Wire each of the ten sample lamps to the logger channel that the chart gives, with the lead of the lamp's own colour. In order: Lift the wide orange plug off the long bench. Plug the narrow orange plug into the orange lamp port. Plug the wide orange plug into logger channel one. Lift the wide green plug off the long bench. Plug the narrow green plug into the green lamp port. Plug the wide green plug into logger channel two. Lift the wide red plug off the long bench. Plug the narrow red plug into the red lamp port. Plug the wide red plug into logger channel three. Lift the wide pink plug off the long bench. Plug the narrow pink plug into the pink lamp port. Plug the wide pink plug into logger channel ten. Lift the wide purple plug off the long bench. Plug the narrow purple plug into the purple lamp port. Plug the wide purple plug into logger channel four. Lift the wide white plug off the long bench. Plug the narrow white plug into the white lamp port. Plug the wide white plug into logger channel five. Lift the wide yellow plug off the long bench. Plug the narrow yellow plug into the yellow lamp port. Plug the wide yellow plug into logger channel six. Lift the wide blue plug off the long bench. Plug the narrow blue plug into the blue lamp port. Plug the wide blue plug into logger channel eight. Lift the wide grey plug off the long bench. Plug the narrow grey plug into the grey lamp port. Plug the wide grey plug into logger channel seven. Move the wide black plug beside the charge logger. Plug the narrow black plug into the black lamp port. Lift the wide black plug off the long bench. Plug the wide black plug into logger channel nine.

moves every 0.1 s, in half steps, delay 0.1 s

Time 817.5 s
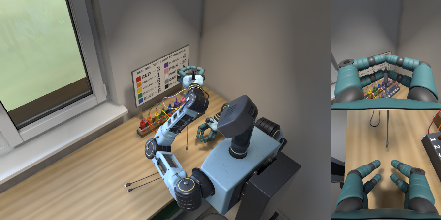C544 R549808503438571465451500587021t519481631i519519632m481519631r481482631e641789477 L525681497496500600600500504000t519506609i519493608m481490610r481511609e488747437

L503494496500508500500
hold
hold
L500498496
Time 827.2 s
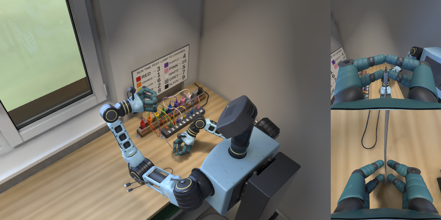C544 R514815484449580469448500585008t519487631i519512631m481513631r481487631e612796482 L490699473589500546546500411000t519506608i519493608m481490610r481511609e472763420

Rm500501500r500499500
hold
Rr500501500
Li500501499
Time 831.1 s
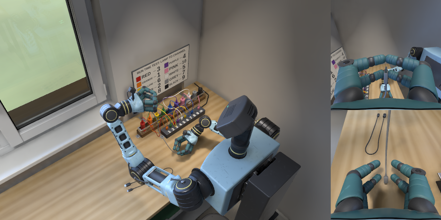C544 R515813485434563459446499584021t519482631i519519631m481519631r481481631e619797478 L490699473589500546546500411000t519506608i519493608m481490610r481511609e472763420

Ri500499500
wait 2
R508494503
R514486507
R527476514
R534468520
R534468520 Li500501499
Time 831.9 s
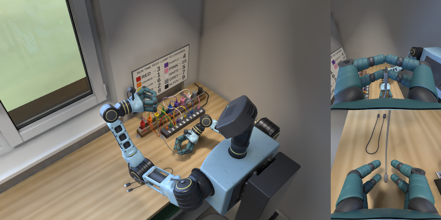C544 R517812486434563459447499584020t519482631i519518631m481519631r481481631e620797478 L490699473589500546546500411000t519506608i519493608m481490610r481511609e472763420

R527472516
R518482509
Li500502499
hold
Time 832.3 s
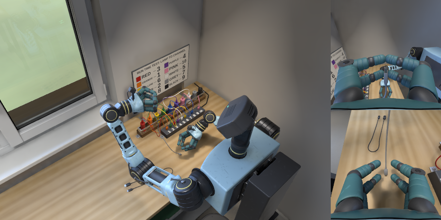C544 R521807489434563459447499585020t519482631i519518631m481519631r481481631e623795480 L490699473589500546546500411000t519506608i519493608m481490610r481511609e472763420

hold
hold
hold
R519500507501500497500
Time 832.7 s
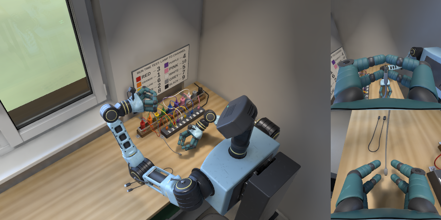C544 R521807489434563459446499584020t519482631i519518631m481519631r481481631e624795480 L490699473589500546546500411000t519506608i519493608m481490610r481511609e472763420

R540500519502502495500
R576502539504506489500
R603502553507508486500
R603502553507508488500e570474498
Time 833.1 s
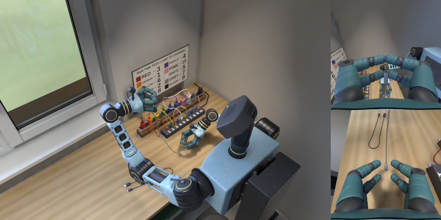C544 R526807492435565460447500585020t519482631i519518631m481519631r481481631e627794480 L490699473589500546546500411000t519506608i519493608m481490610r481511609e472763420

R585500544506506490500
R552500526506504493500
R526500512
hold
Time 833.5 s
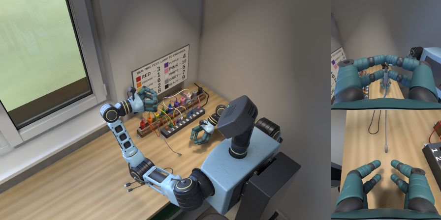C544 R541807499438570465451500587020t519482631i519518631m481519631r481481631e637790479 L490699473589500546546500411000t519506608i519493608m481490610r481511609e472763420

hold
hold
R493500494500498496500
R480500490499494489500
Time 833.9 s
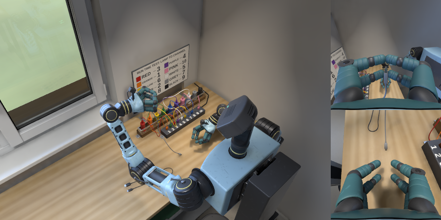C544 R542808500438571466451500587020t519482631i519518631m481519631r481481631e638790480 L490699473589500546546500411000t519506608i519493608m481490610r481511609e472763420

R457502480500488480500
R438504472502484471500 Li500501499
R423506463503480463500
R414506459504478461500
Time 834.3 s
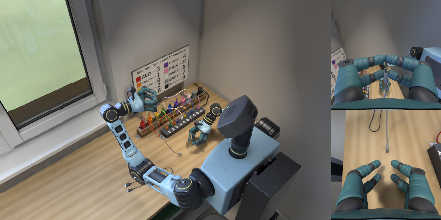C544 R535809497449577462446506584020t519482631i519518631m481519631r481481631e631790485 L490699473589500546546500411000t519506608i519493608m481490610r481511609e472763420

R411506458503478459500 Li500502499
R411506456503478459500e350474542
R413508457503478459500e358456541
R420512458504480463500e371446537
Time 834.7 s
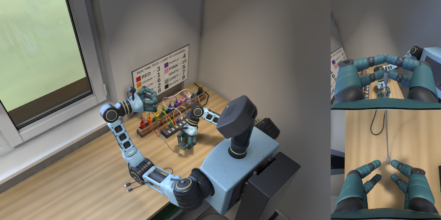C544 R521810490472586457439519577020t519482631i519518631m481519631r481481631e609788494 L490699473589500546546500411000t519506608i519493608m481490610r481511609e472763420

R438520463504484471500e402456522
R459528469502490481500e434474505
R476532474
R491530480
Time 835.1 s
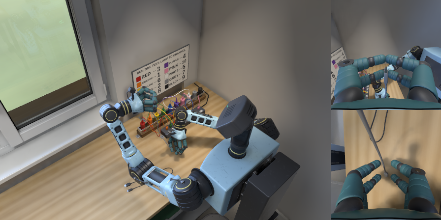C544 R512814485491590457436528572020t519482631i519518631m481519631r481481631e592782498 L490699473589500546546500411000t519506608i519493608m481490610r481511609e472763420

R497524484
R500516491
R500508496
hold
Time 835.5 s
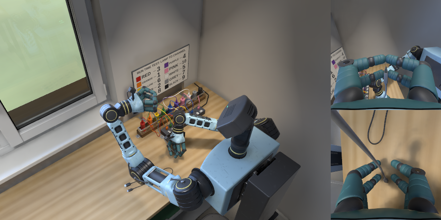C544 R511818483491590457436528571020t519482631i519518631m481519631r481481631e590782497 L490699473589500546546500411000t519506608i519493608m481490610r481511609e472763420

hold
hold
R503492501
R503482507
R505466515
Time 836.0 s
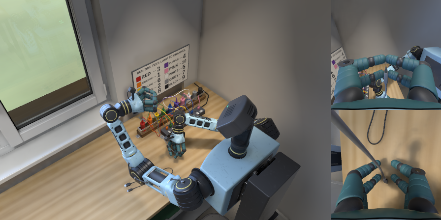C544 R511818483491590457436528571020t519482631i519518631m481519631r481481631e590782496 L490699473589500546546500411000t519506608i519493608m481490610r481511609e472763420

R506454522e496476524
R506454522e498470528
R505462515e499472527
R504474509 Li500501499
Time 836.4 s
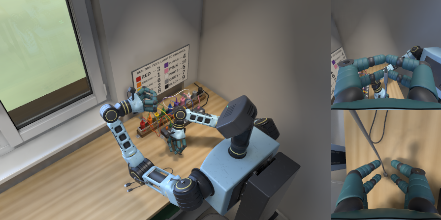C544 R511811486491590457436528572020t519482631i519518631m481519631r481481631e590780499 L490699473589500546546500411000t519506608i519493608m481490610r481511609e472763420

hold
hold
Li500502499
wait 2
R518498505501504506500
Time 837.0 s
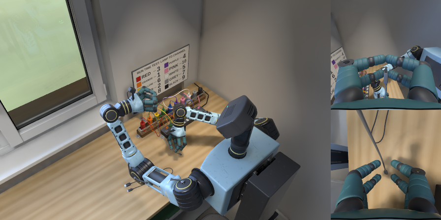C544 R512809487491590457436528571020t519482631i519518631m481519631r481481631e591777501 L490699473589500546546500411000t519506608i519493608m481490610r481511609e472763420

R537498513500510518500
R572498530498518534500
R605496543497526550500
R629496552498532561500
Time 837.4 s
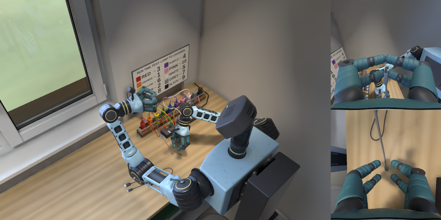C544 R517809490479588457438521575020t519482631i519518631m481519631r481481631e599780502 L490699473589500546546500411000t519506608i519493608m481490610r481511609e472763420

R636494553497534563500
R616494545499528554500
R586494532501520539500
R551498518501512521500
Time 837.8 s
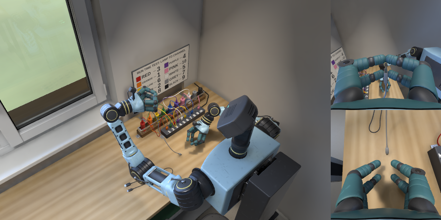C544 R536808498445575463448504585020t519482631i519518631m481519631r481481631e635779496 L491699473589500546546501411000t519506608i519493608m481490610r481511609e472763420

R524500509501506511500
R508500503
hold
hold
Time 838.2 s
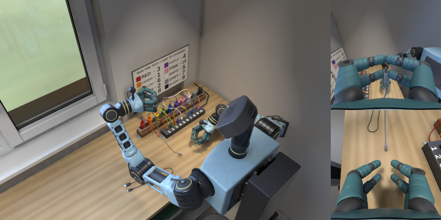C544 R540808500439571466451500587020t519482631i519518631m481519631r481481631e646776492 L490699473589500546546500411000t519506608i519493608m481490610r481511609e472763420

hold
R494500492501500497500
R482502484506502495500
R462502471512504488500 Li500501499
R444504460518506483500
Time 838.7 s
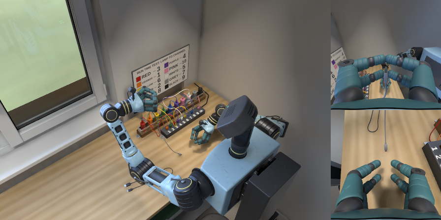C544 R540808499439572466451500587020t519482631i519518631m481519631r481481631e645776492 L490699473589500546546500411000t519506608i519493608m481490610r481511609e472763420

R430504451523506478500
R424504447525508477500 Li500502499
R421504445527508478500
R419504445529508477500
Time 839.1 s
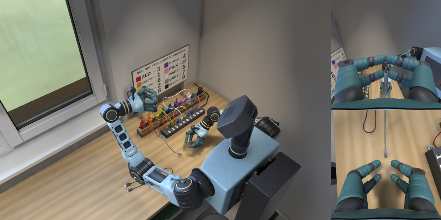C544 R530809493447581476453496588020t519482631i519518631m481519631r481481631e633781495 L490699473589500546546500411000t519506608i519493608m481490610r481511609e472763420

R422506448527508478500
R427508453526506479500
R440518462519506484500
R454526473513504490500
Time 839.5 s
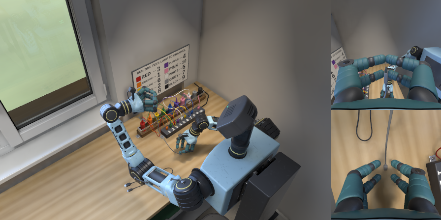C544 R518811485457590490456489589020t519482631i519518631m481519631r481481631e614786496 L490699473589500546546500411000t519506608i519493608m481490610r481511609e472763420

R470532483
R481530492504500498500
R488524494
R495516498
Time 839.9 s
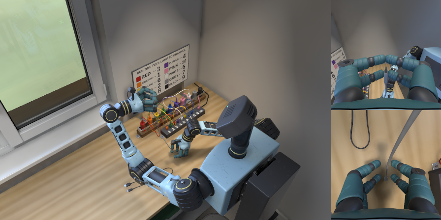C544 R511815482461592496457486589020t519482631i519518631m481519631r481481631e605788495 L490699473589500546546500411000t519506608i519493608m481490610r481511609e472763420

hold
hold
hold
hold
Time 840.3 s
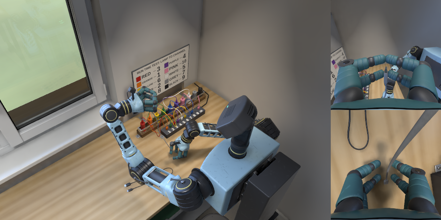C544 R510818482461592496457486589020t519482631i519518631m481519631r481481631e605788494 L490699473589500546546500411000t519506608i519493608m481490610r481511609e472763420

R502496499494496505500
R504494500486492509500
R508492503472486515500
R510488506463480520500
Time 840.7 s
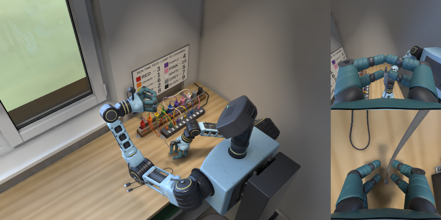C544 R511817482459591491455488588020t519482631i519518631m481519631r481481631e606788494 L490699473589500546546500411000t519506608i519493608m481490610r481511609e472763420

R510488506461480521500
R508488507469484519500t500504500i500495500m500495500r500505500 Li500501499
hold
R504496503490496507500t500504500i500495500m500495500r500505500
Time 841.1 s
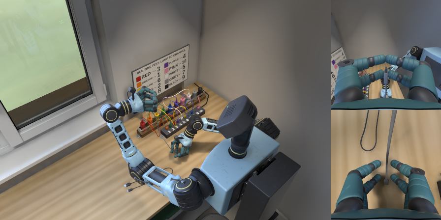C544 R512815483452583470447499585017t519483631i519516631m481517631r481483631e612788494 L490699473589500546546500411000t519506608i519493608m481490610r481511609e472763420

Rt500505500i500495500m500495500r500505500 Li500502499
Ri500495500m500495500r500505500
Rt500505500i500495500m500495500r500505500
Rt500505500i500495500m500495500r500505500
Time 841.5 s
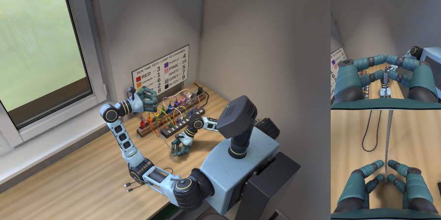C544 R512815483451581467446501584006t519489631i519511631m481512631r481488631e613788494 L490699473589500546546500411000t519506608i519493608m481490610r481511609e472763420

Rt500505500i500495500m500495500r500505500
Rt500505500i500495500m500495500r500505500
Rt500505500i500495500m500500499r500500499
Rt500505500i500494499m500500499r500500499
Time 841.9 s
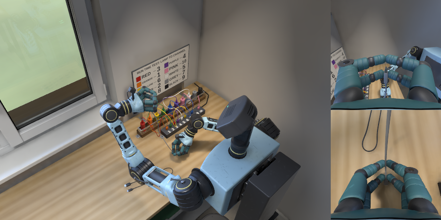C544 R512815483451581467446501584000t519493631i519507632m481509632r481491632e613788494 L490699473589500546546500411000t519506608i519493608m481490610r481511609e472763420

Rt500506500i500493499
Rt500504498i500492497m500492498r500508498
Rt500508495i500486493m500486495r500514495
Rt500513492i500479488m500480491r500520491
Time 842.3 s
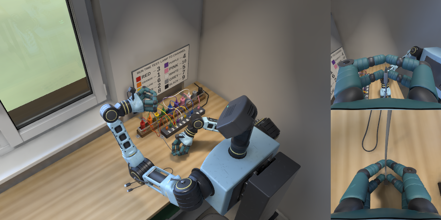C544 R512815483451581467446501584000t519495632i519507633m481509631r481491631e613788494 L490699473589500546546500411000t519506608i519493608m481490610r481511609e472763420

Rt500511494i500482490m500483492r500517492
Ri500483491
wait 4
R500486500
R496472502 L502500499
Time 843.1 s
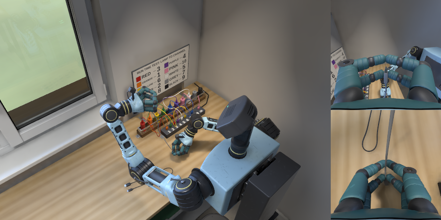C544 R512815483451581467446501584000t519495631i519506632m481508631r481492631e613788494 L490699473589500546546500411000t519506608i519493608m481490610r481511609e472763420

R494442507 L503500512495496498500
R490418511 L505502529489490496500i500501499
R488398517 L511506561481478493500
R491390522500504500500 L516512590476468491500
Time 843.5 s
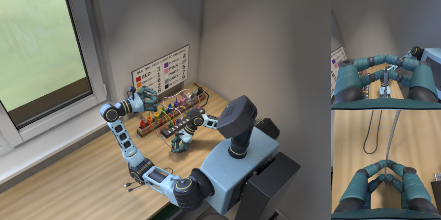C544 R511808484451581468446501584000t519495631i519506632m481508631r481492631e611786496 L490699474588500547547498412000t519506608i519493608m481490610r481511609e472762420

R503400543497518504500 L520516612473458490500i500502499
R519416568495536509500t500511495i500482491m500482492r500518492 L523518624474450492500
R538438599492558515500t500512494i500481490m500481491r500519491 L524518630478446495500
R555456625492576519500 L525518632484444499500
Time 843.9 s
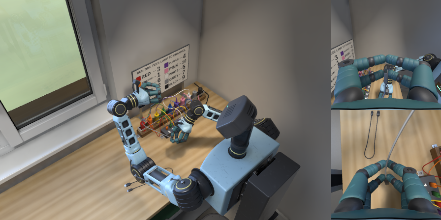C544 R510793490447580471452501588000t519495631i519506632m481508632r481492631e608782500 L492701490578504563562484423000t519506608i519493608m481490610r481511609e474762421

R566468639491584522500 L526516634493444503500
R571474646494588525500 L526516634501444506500
R574474647497586526500 L525516632508446512500
R575476648500584529500 L526516629516450515500
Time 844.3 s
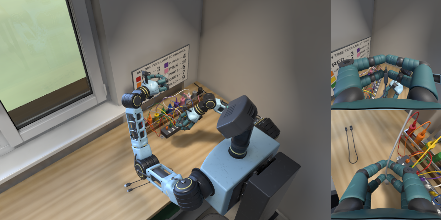C544 R519786511431572493492503600000t519495631i519506632m481508632r481492632e623782499 L496704512557509582581480445000t519506608i519493608m481490610r481511609e477761425

R575474648505580529500 L527516627522456518500
R576476647507576530500 L527514618525462521500
R576476646512572530500 L523512595523472520500
R576476646517568532500 L517508569518480516500
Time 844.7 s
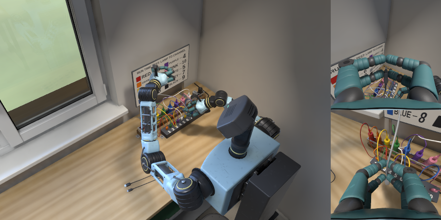C544 R531782535424560525535505594000t519495631i519506632m481508632r481492632e635782493 L500707533536505593593491465000t519506608i519493608m481490610r481511609e484760430

R576476646520562533500 L509504538i500501499
R577476645524556533500
R577478645526550532500
R575480644530544530500
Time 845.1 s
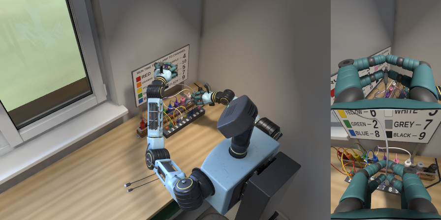C544 R543778559429544554563506577000t519495631i519506632m481508632r481492632e637786487 L502708543528500596596499472000t519506608i519493608m481490610r481511609e488759433

R562488636528534527500 Li500502499
R543496628526526523500
R511512612520518515500
R483526594
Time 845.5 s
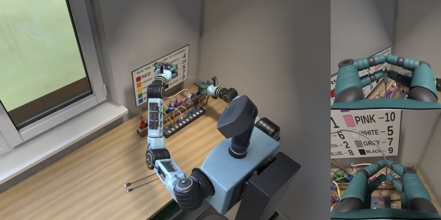C544 R553775581436525573576507565000t519495631i519506632m481508632r481492632e634788486 L502708543527500596596500473000t519506608i519493608m481490610r481511609e488759433

R464538573
R461542554
R470538534e469490523
R482530517
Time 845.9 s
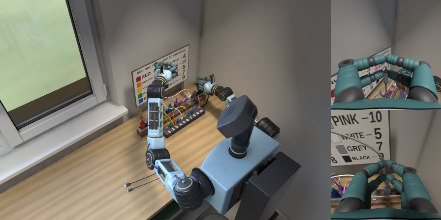C544 R550779595438518577578507562000t519495631i519506632m481508632r481492632e626787491 L502708543527500596596500473000t519506608i519493608m481490610r481511609e488759433

R491520504
hold
hold
hold
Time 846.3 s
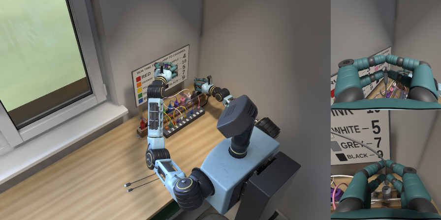C544 R548783598439518577579506561000t519495631i519506632m481508632r481492632e624787493 L502708543527500596596500473000t519506608i519493608m481490610r481511609e488759433

hold
hold
R501498497501500502500
hold
hold
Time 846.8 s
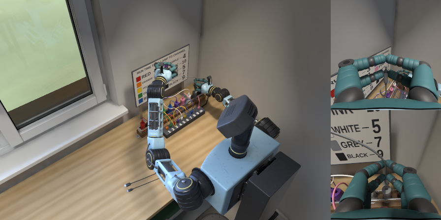C544 R548783598439518577579506561000t519495631i519506632m481508632r481492632e624787493 L502708543527500596596500473000t519506608i519493608m481490610r481511609e488759433

L500498496
hold
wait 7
R498502496497502499500
R499506494496506500500
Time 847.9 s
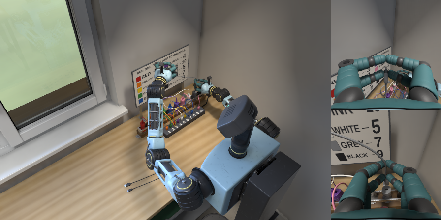C544 R548784598439518577579507561000t519495631i519506632m481508632r481492632e624787493 L502708543527500596596500473000t519506608i519493608m481490610r481511609e488759433

R498514492491508500500
R498520492489510501500
R497520495492510502500
R496514497
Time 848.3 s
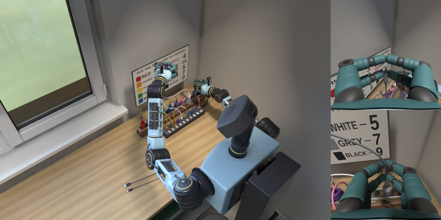C544 R548786597441521578581509558000t519495631i519506632m481508632r481492632e621789491 L502708543527500596596500473000t519506608i519493608m481490610r481511609e488759433

R497510499
R497506499
R498506501
R497506499
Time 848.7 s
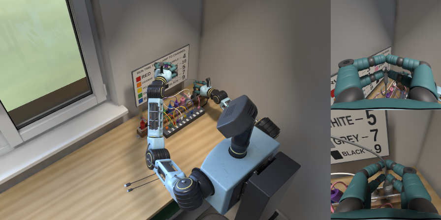C544 R547788598443522579582511556000t519495631i519506632m481508632r481492632e619790490 L502708543527500596596500473000t519506608i519493608m481490610r481511609e488759433

R496506500
R496506500
R497508499
R500510500
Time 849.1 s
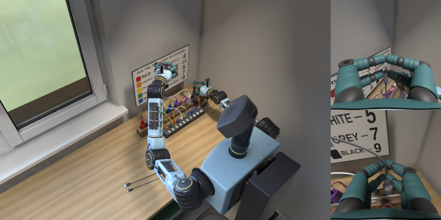C544 R547789598443522580582511556000t519495631i519506632m481508632r481492632e618790490 L502708543527500596596500473000t519506608i519493608m481490610r481511609e488759433

R500512500
R499516498499500498500
R499520498
R497522499
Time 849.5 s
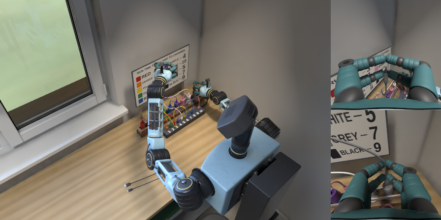C544 R547790598443521580582511556000t519495631i519506632m481508632r481492632e618790490 L502708542527500596596500473000t519506608i519493608m481490610r481511609e488759433

R498524501
R500524500 Li500501499
hold
hold
